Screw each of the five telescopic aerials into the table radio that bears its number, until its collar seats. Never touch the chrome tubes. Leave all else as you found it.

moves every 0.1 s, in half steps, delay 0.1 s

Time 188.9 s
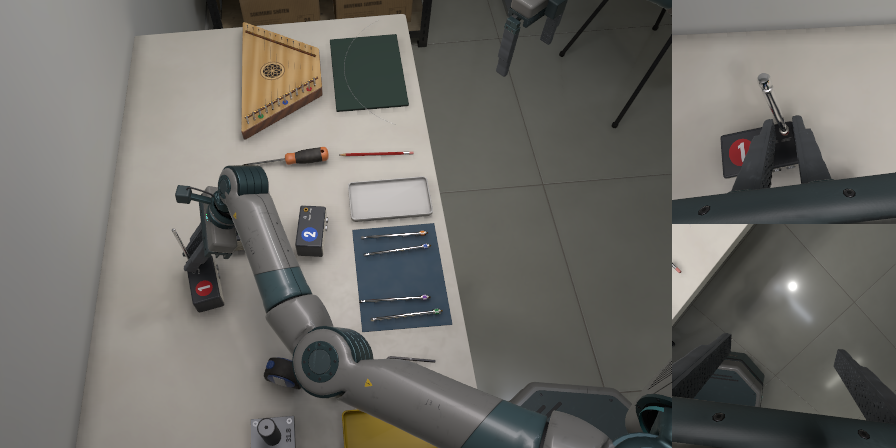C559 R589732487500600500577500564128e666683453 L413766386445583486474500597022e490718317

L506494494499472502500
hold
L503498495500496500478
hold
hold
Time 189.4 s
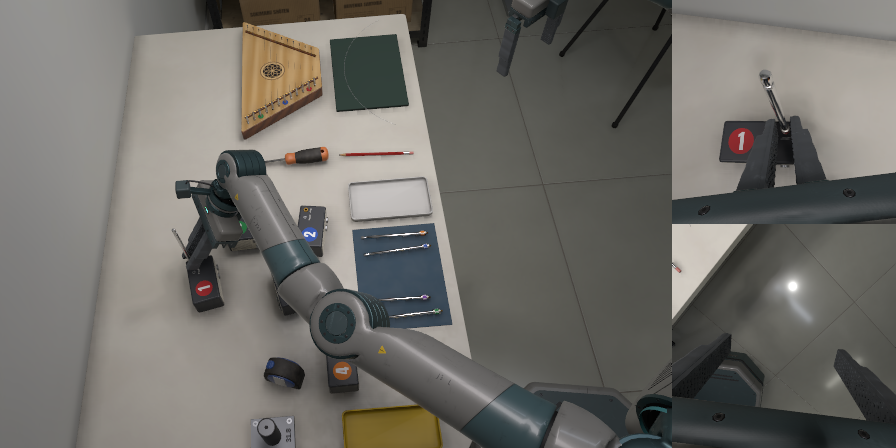C559 R590732487500600500577500564128e666683453 L414766385448582476458500591009e496713330

hold
L502498497502502501500
L501502498502518501500
L501506498500540500500
L501506498500562500500
L501506498500578500500
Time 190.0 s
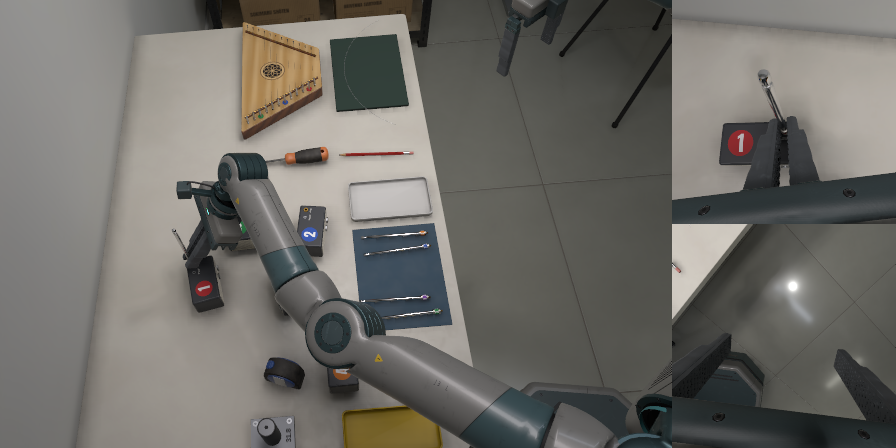C559 R590732487500600500577500564128e666683453 L414766386445582483470500595009e491717320

L501506498500590500500
L503506499500600500500
L503506499498606499500
L504506501498610499500
L506506499498608499500
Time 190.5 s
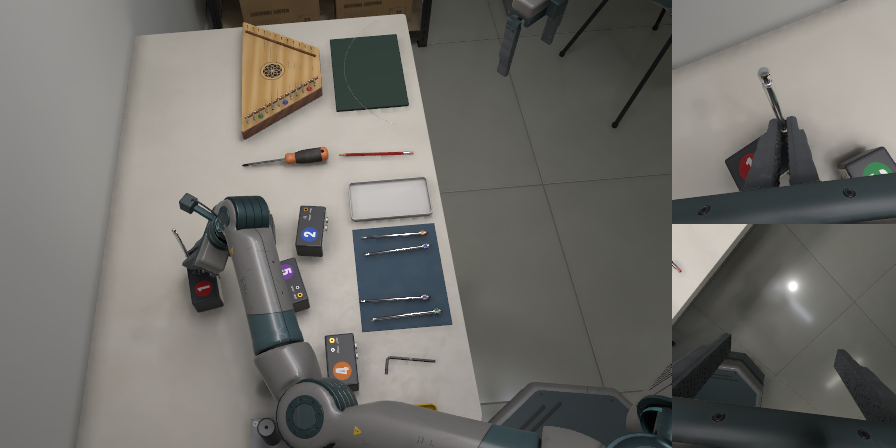C559 R590732487500600500577500564128e666683453 L414766386444582517528500596009e483723297

L506506499498600499500
L506506499500572500500
hold
L504506498498516499500
L504506498498506499500
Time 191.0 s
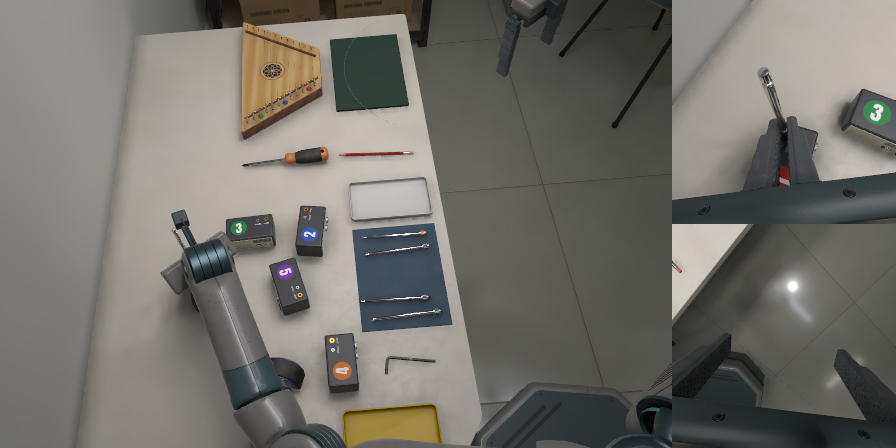C559 R589732487500600500577500564128e666683453 L414766387464581546578500562009e480722282

hold
hold
hold
L504506498498500499513
hold
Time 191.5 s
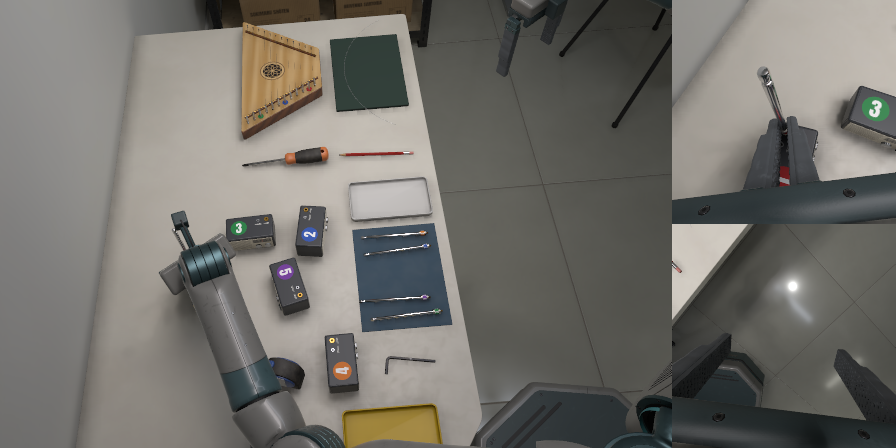C559 R589732487500600500577500564128e666683453 L414766386465582546580500561022e480722282

hold
hold
L501494498500484500500e504508519
L501492498498448499500e516530549
L501490498498414499500e523532578
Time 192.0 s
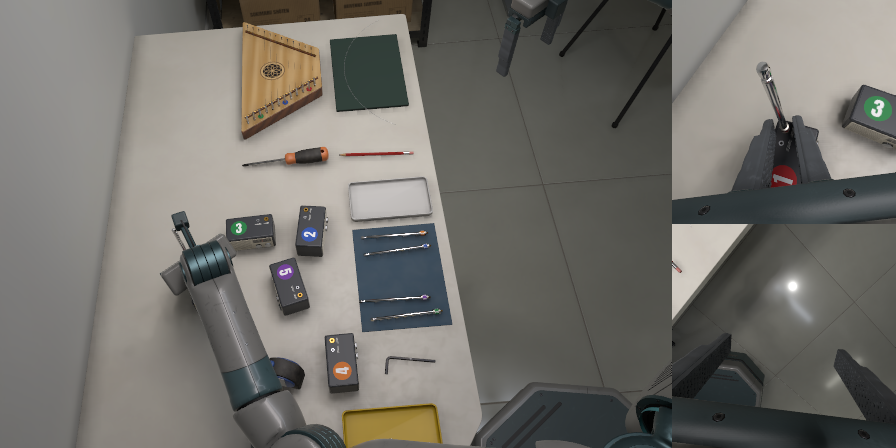C559 R589732486500600500577500564128e666683453 L414766386461582542574500568022e481724283

L502492497500390500500e529526608
L501492496501378503500
L501492496501374503500
L502494494499380502500
L503494495498396503500
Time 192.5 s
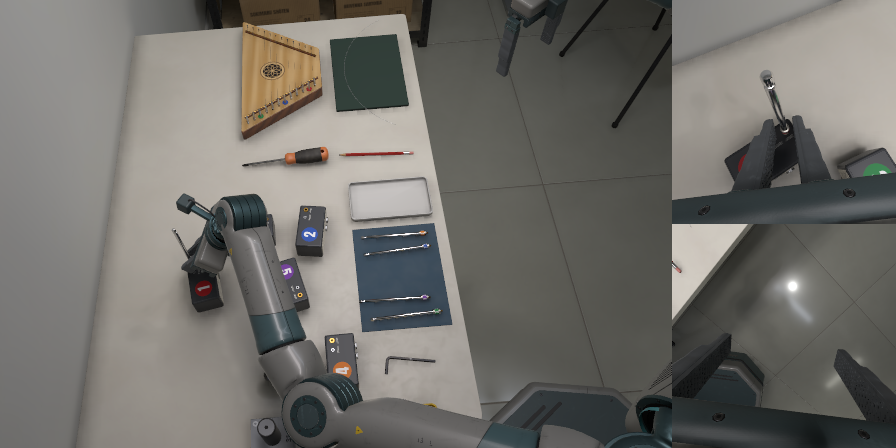C559 R589732487500600500577500564128e666683453 L414766386444583507511499599022e486726302

L504494493498414503500
L507494493498436503500
L507494493499462502500
L504494493499482502500
hold
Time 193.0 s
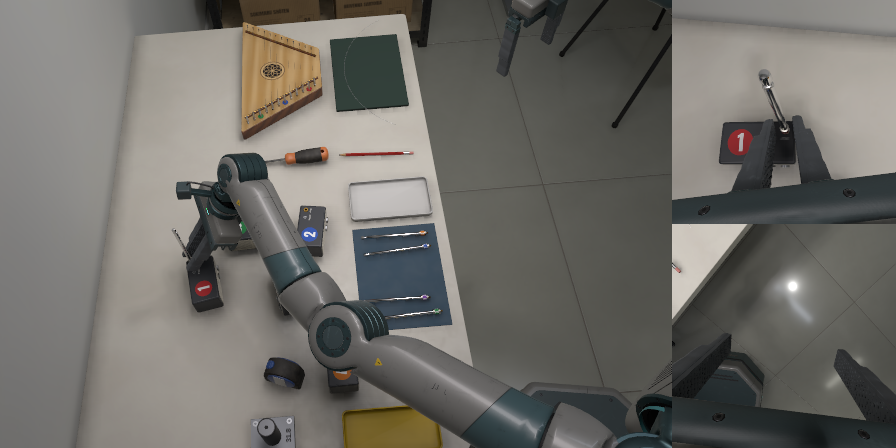C559 R590732487500600500577500564128e666683453 L414766385448582478462500592022e496717328

L502498497499498502478
hold
hold
hold
hold
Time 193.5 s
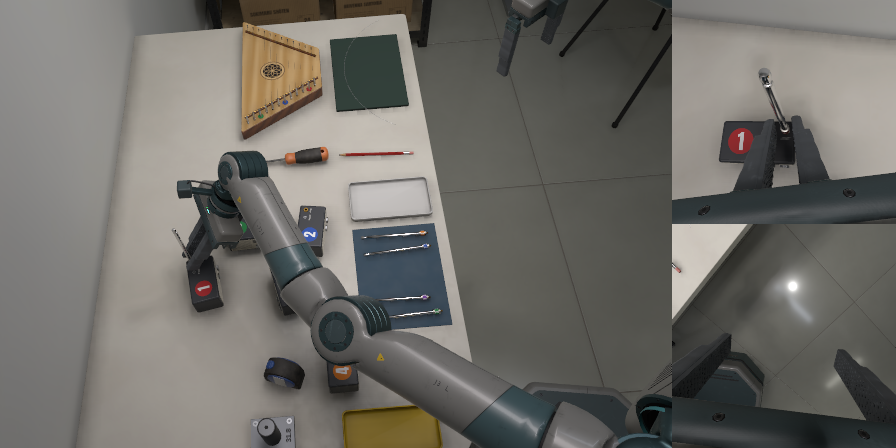C559 R590732487500600500577500564128e666683453 L414766386447582477461500592010e497716329

hold
L502500497501510498500
L502504497501530498500
L501506498501552498500
L501506498500568500500
L501506498500580500500
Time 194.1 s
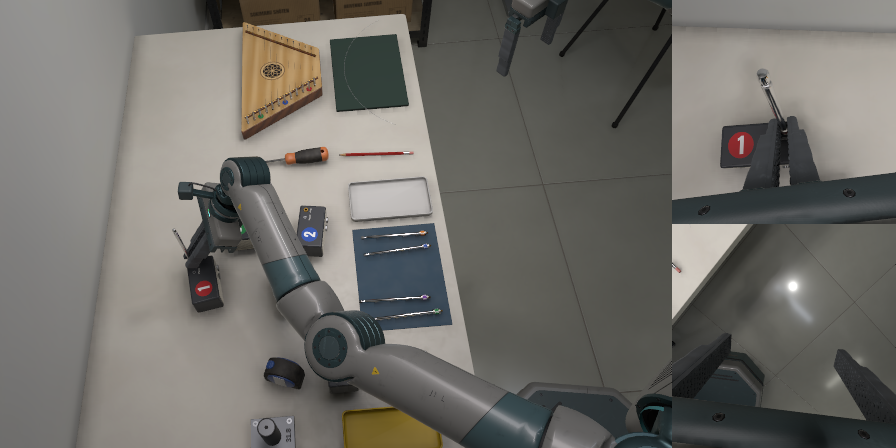C559 R590732487500600500577500564128e666683453 L414766386444582487478500598010e491723317

L501506498500590500500
L501506498498598499500
L503506499498602499500
L503506499498602499500
L503506499498600499500
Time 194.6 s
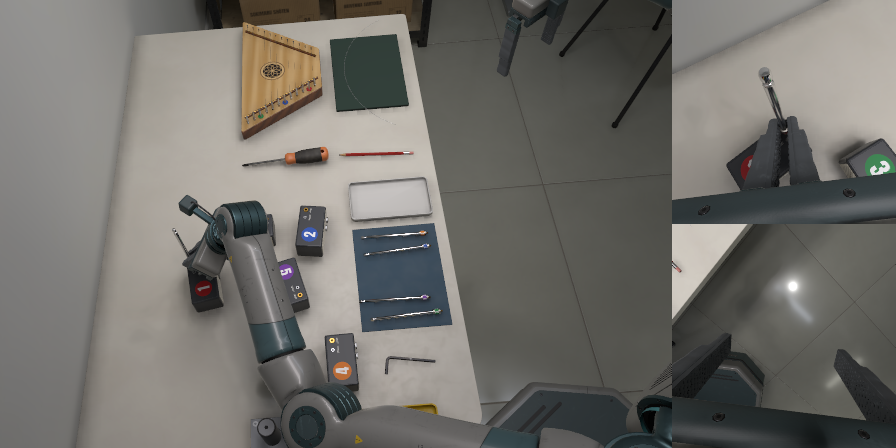C559 R590732487500600500577500564128e666683453 L414766386446582521535500594010e484728296

L504506498500582500500
L504506498499552502500
hold
hold
hold
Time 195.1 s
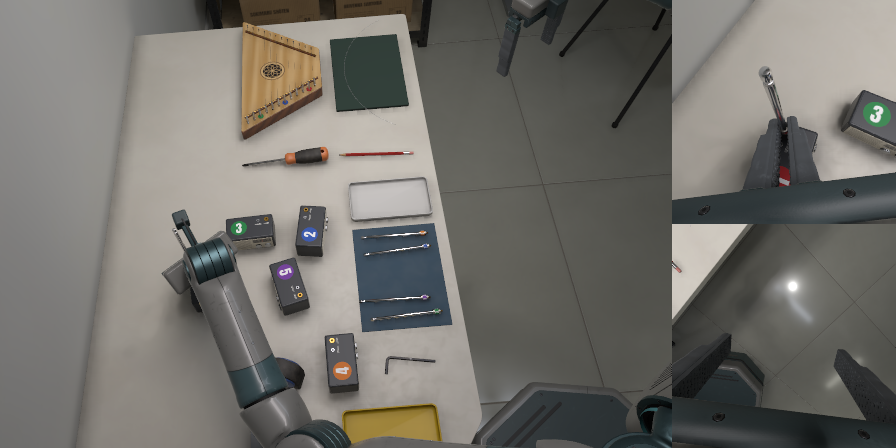C559 R590732487500600500577500564128e666683453 L414766387462581545576500565010e482727284

hold
L502506497498500499513
hold
hold
hold
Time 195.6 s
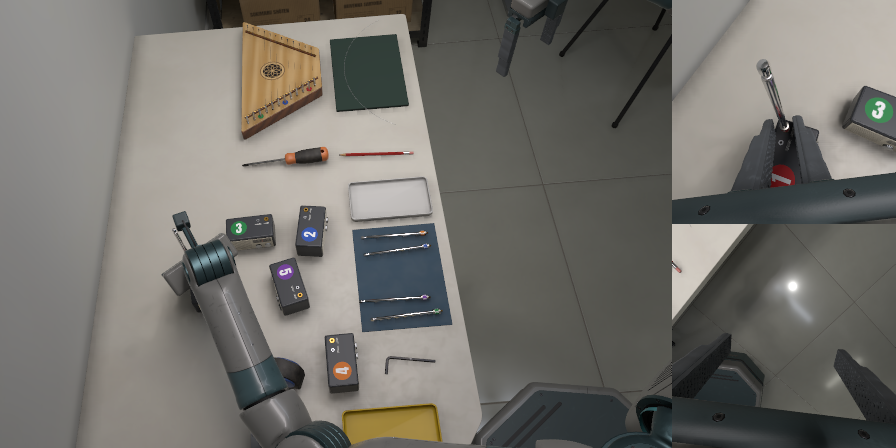C559 R589732487500600500577500564128e666683453 L414767386463582544577500564023e482727284

L503494499500494500500
L503492499500464500500
L503490499498430499500e515510560
L503490499500402500500
L499492497500386500500
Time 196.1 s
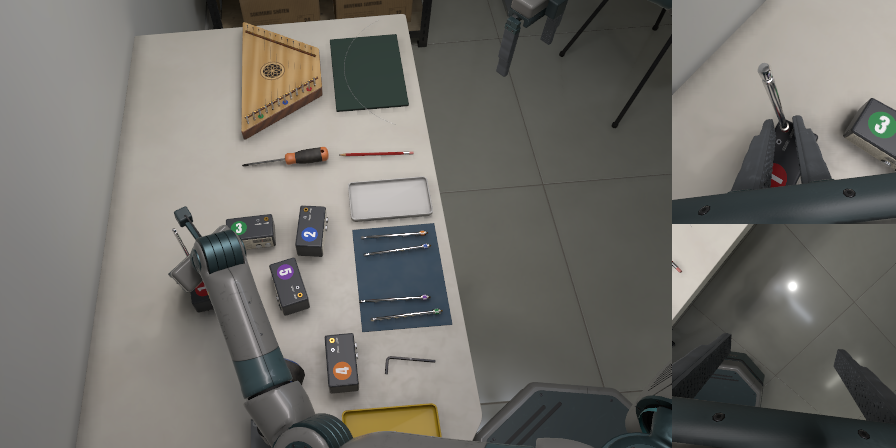C559 R589732486500600500577500564128e666683453 L414766386455582534560500580023e482728287

L499492494499380502500
L502494494499380502500
L503494495498392503500
L504494493498408503500
L506494494498428503500
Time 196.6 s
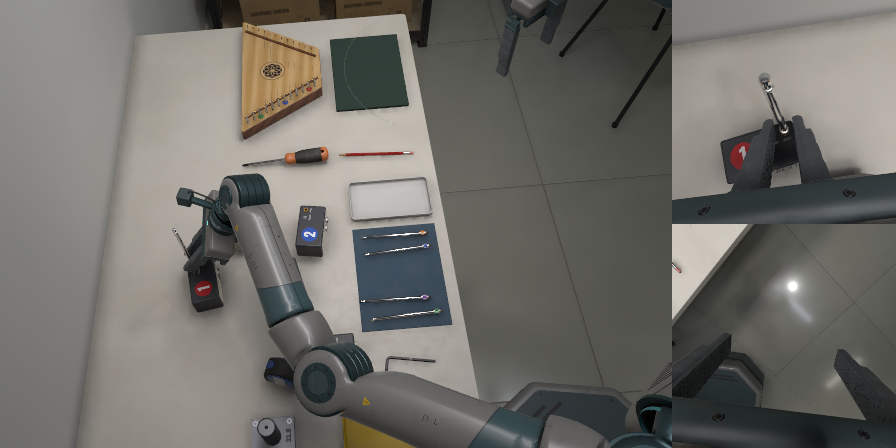C559 R589732487500600500577500564128e666683453 L414766386444583492486499599023e490725313

L507494493499454502500
hold
hold
L501498496499498502477
L501498496
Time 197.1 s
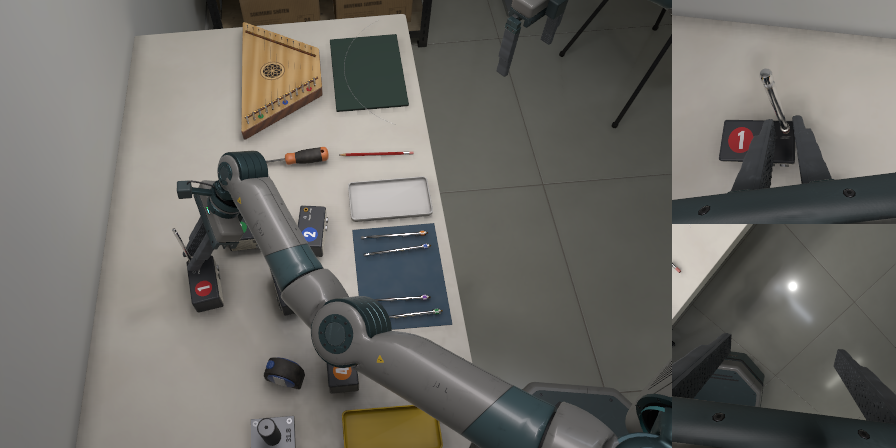C559 R590732487500600500577500564128e666683453 L414766386448582478461500592011e497717329

hold
hold
L502500497500506500500
L501504498500524500500
L501506498500544500500
L501508498500564500500
